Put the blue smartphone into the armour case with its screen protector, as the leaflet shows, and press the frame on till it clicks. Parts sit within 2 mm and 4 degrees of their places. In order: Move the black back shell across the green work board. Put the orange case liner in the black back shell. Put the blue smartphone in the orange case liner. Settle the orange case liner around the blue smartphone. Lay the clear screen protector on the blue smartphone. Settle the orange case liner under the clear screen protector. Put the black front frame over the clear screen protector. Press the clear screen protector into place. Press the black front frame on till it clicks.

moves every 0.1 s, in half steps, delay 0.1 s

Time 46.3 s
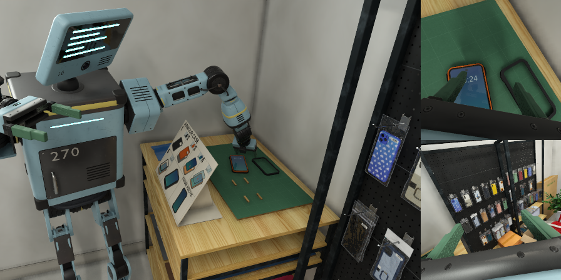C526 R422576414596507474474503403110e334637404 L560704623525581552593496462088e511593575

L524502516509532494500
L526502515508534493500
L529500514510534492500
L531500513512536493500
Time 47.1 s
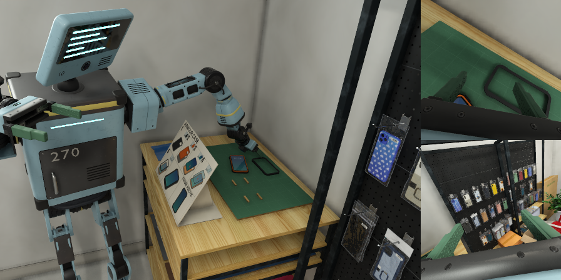C526 R422576414596507474474503403110e334637404 L572704629557571542562496421088e506598593

L528502510510534494500
L523506508509530494500
L515512505507520495500
L508510503504512498500
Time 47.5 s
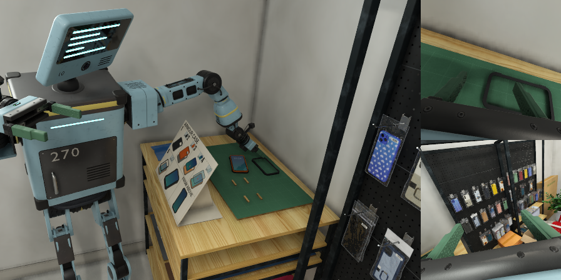C526 R422576414596507474474503403110e334637404 L578705632569565531541500409088e503603599

hold
hold
L500500500
hold
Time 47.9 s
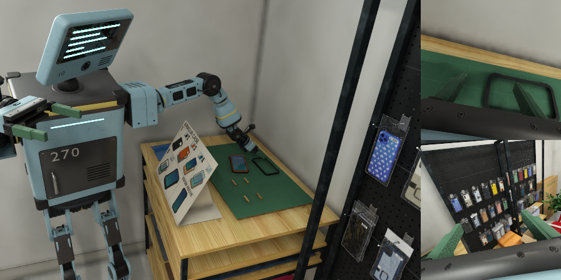C526 R422576414596507474474503403110e334637404 L579706632571564528536501407088e503605600

L500506500500500500460
L500514500501500497460
L501520502501500497460
L501522502500500500460
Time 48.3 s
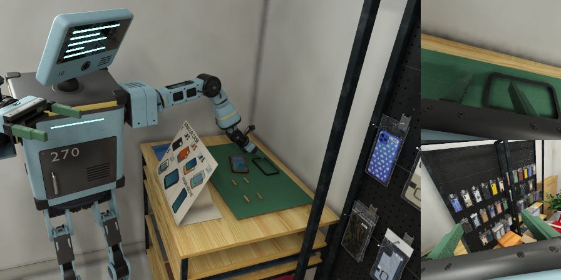C526 R422576414596507474474503403110e334637404 L579708632572564528536501407062e503607601

L500520500500498500466
L500520500
L500512500
L500506500
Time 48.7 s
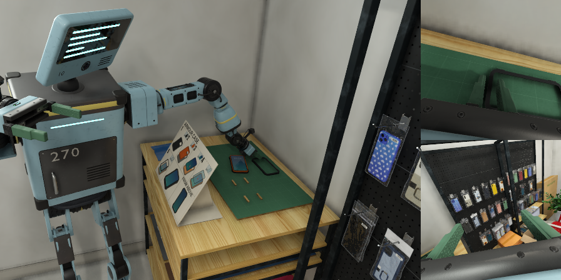C526 R422576414596507474474503403110e334637404 L579712632572563529537501407021e504611601

hold
hold
hold
L500500500500500500479
hold
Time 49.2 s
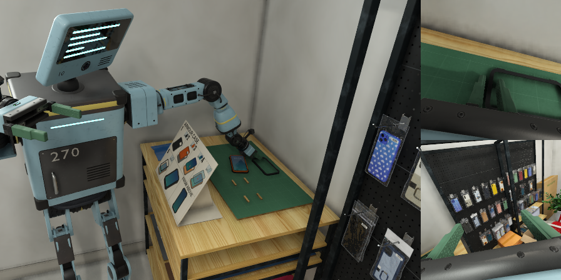C526 R422576414596507474474503403110e334637404 L579713632572564529537501407021e504612601

hold
hold
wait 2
L496472502500502500500
L488448503500504500500
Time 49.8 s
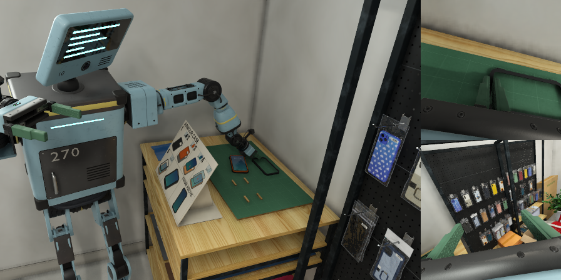C526 R422576414596507474474503403110e334637404 L579713632572564529537501407006e504612601

L467450505497512499500
L442472506496518500500
L419488509495524498500
L407498510493530499500
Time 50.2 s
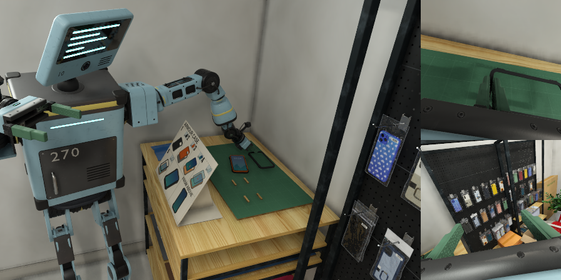C526 R422576414596507474474503403110e334637404 L572704633574564522529499404006e500601602

L411508508493530499500
L422514506494524500500
L450520503496516502500
L477520501498508501500
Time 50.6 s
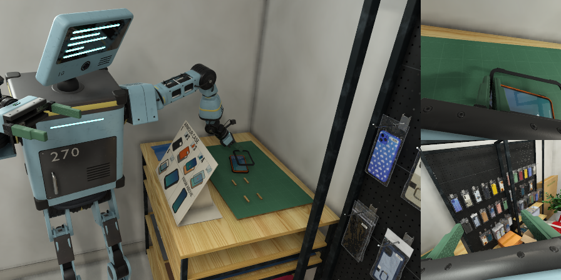C526 R422576414596507474474503403110e334637404 L553704635577563503509494401006e497599606

L494514500
hold
hold
hold
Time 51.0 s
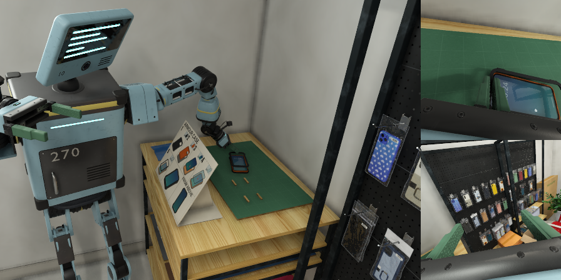C526 R422576414596507474474503403110e334637404 L550707635577564500506493400006e498602606

L503506501
L503512501502500499500
L502514499
L501510497
L500506494
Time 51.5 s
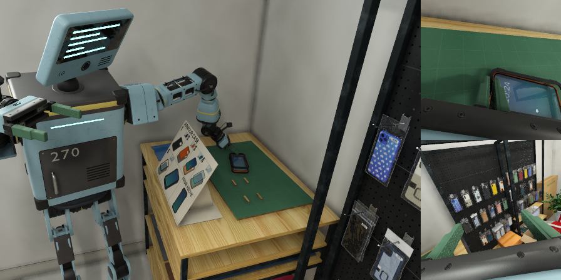C526 R422576414596507474474503403110e334637404 L550709635577563501506494400006e499604606

L500502489
L501500491502498499500
L501500497506498500500
L499502498509500501500
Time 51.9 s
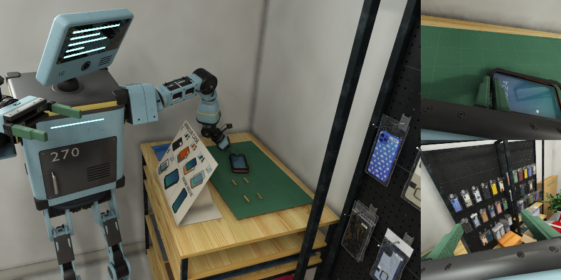C526 R422576414596507474474503403110e334637404 L550710634577563502507495400006e499604606

L500502500509500501500
hold
hold
L500502500500500500513
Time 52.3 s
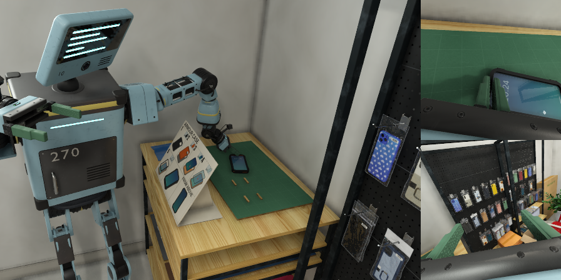C526 R422576414596507474474503403110e334637404 L550710634577563506507501400006e499604606

hold
hold
hold
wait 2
L502478499500498500540
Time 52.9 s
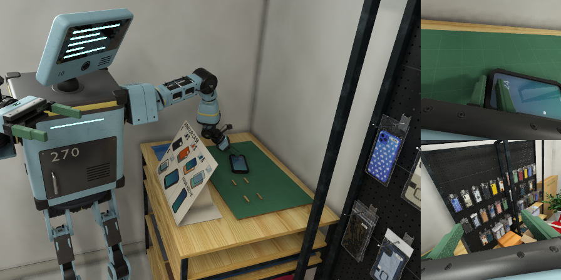C526 R422576414596507474474503403110e334637404 L550710634577563506507501400019e499604606

L501458497500494500540
L503460497500484500540
L503478492500476500540
L503492490500470500540
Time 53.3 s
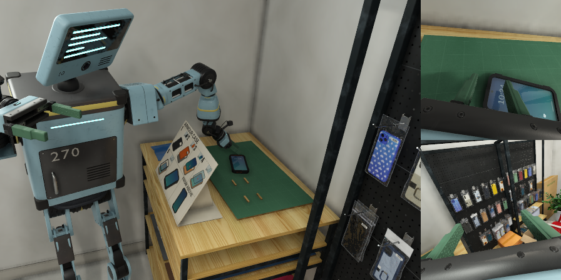C526 R422576414596507474474503403110e334637404 L550704633577563510513501401056e497597605

L502498488500464500532
L503502486500462500500
L501502487500464500500
L499502487500464500500
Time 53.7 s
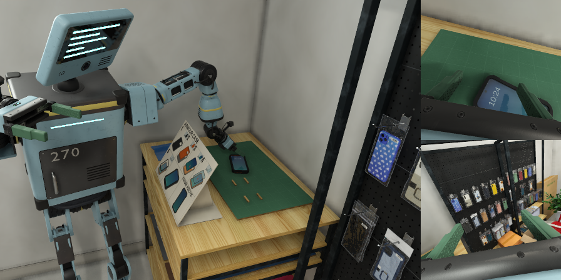C526 R422576414596507474474503404110e334637404 L551703630572563529537501407103e498594603

L501502487500464500500
L501502487500464500500
L499502487500462500500
L498502486498462501500
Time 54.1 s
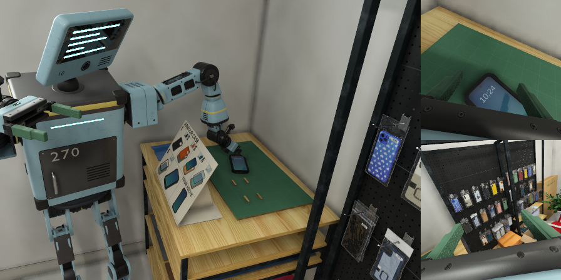C526 R422576414596507474474503404110e334637404 L551703628561563548561501421103e500594600

L498500486500464500500
L498500486500464500500
L497502486500462500500
L496502484500462500500
